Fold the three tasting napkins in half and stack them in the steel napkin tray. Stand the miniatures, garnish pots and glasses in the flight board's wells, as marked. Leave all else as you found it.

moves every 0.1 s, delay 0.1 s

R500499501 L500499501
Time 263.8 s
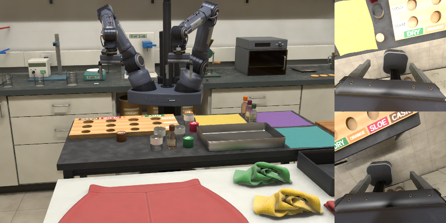C516 R427590722500600500401500516110e412506794 L516587705500600500401500516110e561502764

B501502501
B504509504
B509518508
B513527513
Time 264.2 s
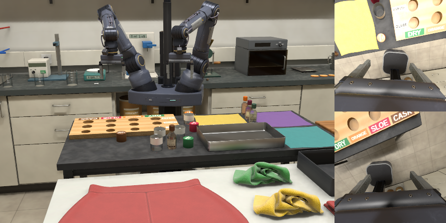C516 R430590719500600500401500515110e415506791 L520587703500600500401500514110e565502762

B517535517
B520543520
R502499501 L502500501 B523548522
B526555525
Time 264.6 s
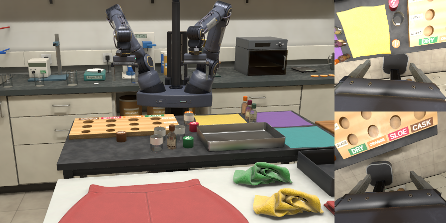C516 R449590706500600500400500510110e427506780 L540587695500600500400500510110e578502757

B528559528
B529562529
B529562529
B529562529
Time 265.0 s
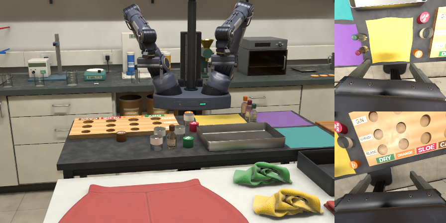C516 R487590684500600500400500500110e461506754 L578587681500600500400500500110e612502747

B528562529
B527558527
B526555526
B523549523
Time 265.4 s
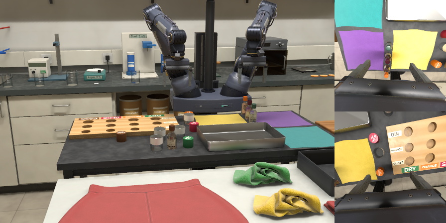C516 R517590670500600500400500493110e483506740 L608587674500600500400500493110e635502742

B521545521
B517536517
B514527513
B510519509
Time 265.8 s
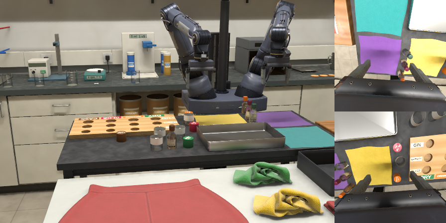C516 R544590660500600500401500487110e508506725 L635587669500600500401500487110e660502739

B505510505
hold
hold
hold
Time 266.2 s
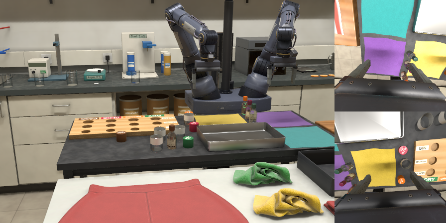C516 R547590659500600500401500486110e511506724 L638587669500600500401500486110e663502739

hold
hold
hold
hold
R500499502500495500497 L495500502500505500497
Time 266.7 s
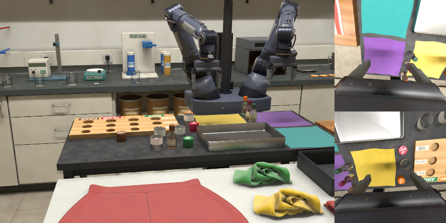C516 R547590659500600500401500486110e511506724 L638587669500600500401500486110e663502738

R500500503500490500493 L490500502500510500493
R500500505500488500500 L487500503500513500500
R500500505500486500491 L487500503500514500492
R501500505500485500500 L485501504500516500500
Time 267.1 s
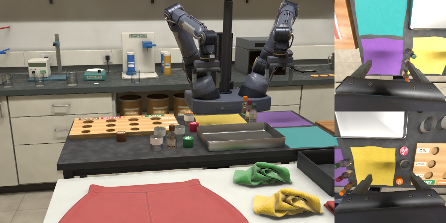C516 R547590659500600500403500475103e511506724 L634587669500600500400500498103e662502737

R501501505500484500494 L484501503500516500495
R500501505500484500500 L484501503500517500500
R500501505500483500495 L483502504500518500495
R501502506499482500500 L482503504500519500500
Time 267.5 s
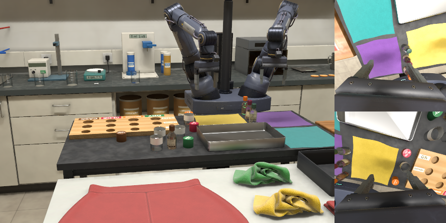C516 R547591661500600500413500450087e511505726 L627588670500600500403500525088e660503735

R501502506499481500494 L481503504499519500494
R500502506500481500500 L481503504499519501500
R501502506500481500495 L481503504500519501494
R501503506500481500500 L481504504500520500500
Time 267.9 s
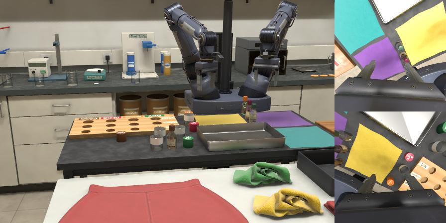C516 R547592663500600500431500428076e510505727 L618589671500600500414500551076e659503732

R501503506500481500495 L481504504500520500495
R501504506500482500500 L481504505500519500500
R501504506500482500494 L482505504500519500495
R501504507500482500500 L482506504500519500500
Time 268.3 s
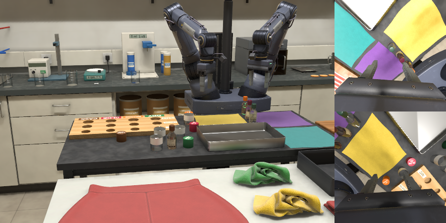C516 R547594666500600500453500411066e510505728 L610591673500600500433500574066e656504729

R501504507500482500496 L482505504500518500495
R501504506500483500500 L482506505500517500500
R501505506500484500496 L483506504500517500496
R501505506500485500500 L485507503500515501500
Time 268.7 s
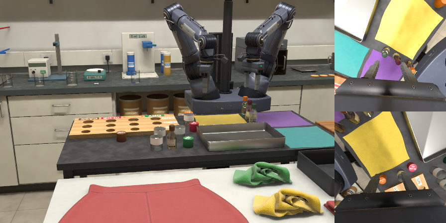C516 R548596668500600500478500402057e510505728 L602594674500600500455500589057e653506724

R501505505500486500497 L486507503500514501497
R502506505500487500500 L486508504500513500500
R502507505500489500497 L487507504499512500500
R501507505499490500500 L489508504499511500500
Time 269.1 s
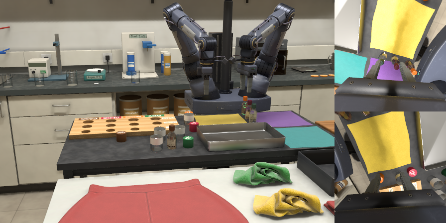C516 R548599670500600500498500400051e510505728 L596598675500600500474500597054e650507721

R501506505499492500500 L491508504500509500496
R502506505500494500500 L492509503500506500500
R502507503500495500500 L494509503500504500500
R501510503 L496511503500503501500
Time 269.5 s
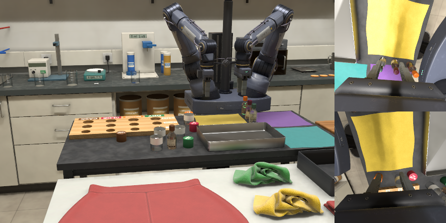C516 R549602671500600500509500400051e509506727 L592602676500600500486500599050e648509718

R501513504500499500500 L497514503
R502521503 L498522503
R502530503e493511477 L498531502
R502540503 L499540502
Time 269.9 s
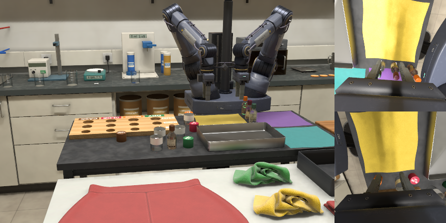C516 R549610672500600500511500401051e508508721 L590610677500600500488500599050e645511714

R502544503 L499544502
R502543503 L499543503
R502538503 L499538503
R501529502 L500529502
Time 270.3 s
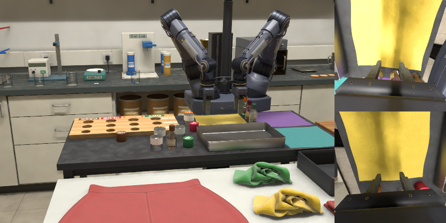C516 R549628673500600500511500401051e507515707 L590628677500600500488500599050e639517706

R501520502 L500520502
R501510501 L500510502
hold
R500499501
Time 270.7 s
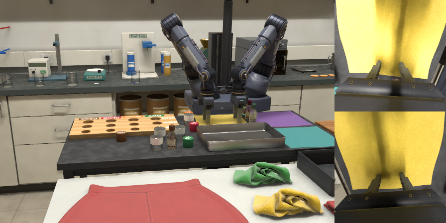C516 R550636673500600500511500401051e507518703 L589636678500600500488500599050e637520703

hold
hold
L501499500
R501498501
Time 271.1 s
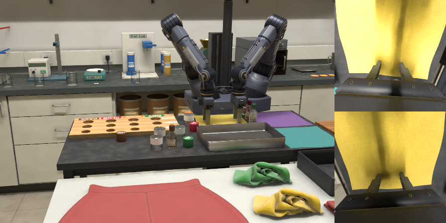C516 R550636673500600500511500401051e507518703 L589636678500600500488500599050e637520703

hold
hold
hold
R501502501 L501502501
R501504501 L501504501
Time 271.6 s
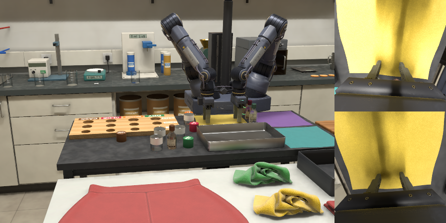C516 R550636673500600500511500401051e507518703 L589636678500600500488500599050e637520703

R501504501 L500505501
R501503501 L500503501
R501503501 L500503501
R501503501500500500497 L500503501500500500500
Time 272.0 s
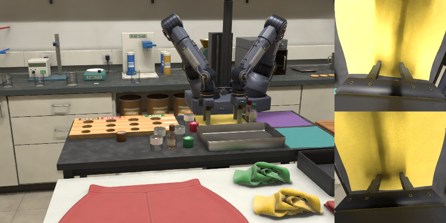C516 R550637673500600500511500401051e508519701 L590637678500600500488500599050e636520703

R501503501500500500496
R501503501500500500508
hold
hold
hold
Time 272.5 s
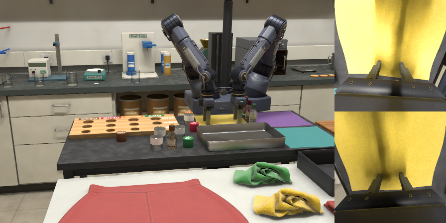C516 R550637673500600500511500401049e508519701 L590637678500600500488500599050e636520703

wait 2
R500503501500500500493 L500503501500500500492
R500502502500500500490 L500503501500500500490
L500503501500500500490
L500503501500500500490
hold
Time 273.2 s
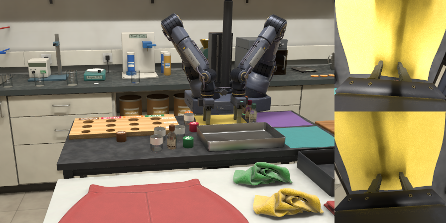C516 R550637673500600500511500401045e508519702 L589637677500600500488500599038e636520703

R500502501500500500497
hold
hold
R500502501500500500493 L501503502500500500490
